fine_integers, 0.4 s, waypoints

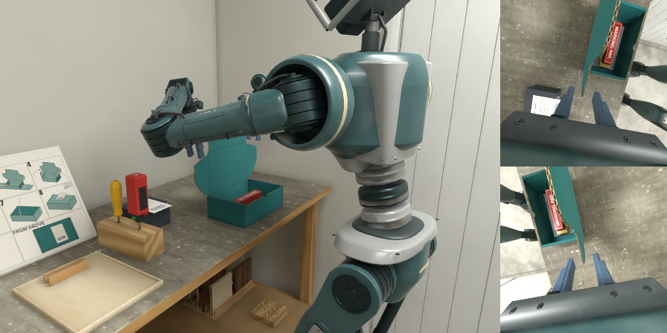R 595 -233 237, -6 25 -97, 99 16 -2, 34. L 541 95 236, 2 -24 -97, -99 -16 2, 34. Base. Camera -367 804 507, 66 -70 -27, -73 -69 0
59523,-23276,23663,-18989,-22285,-2218,3388,54144,9486,23583,22535,-19213,2600,3444,0,0,0

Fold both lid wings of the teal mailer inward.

59178,-22071,18399,-18998,-22281,-2209,3388,54371,8062,18266,22564,-19221,2624,3444,13,1,2
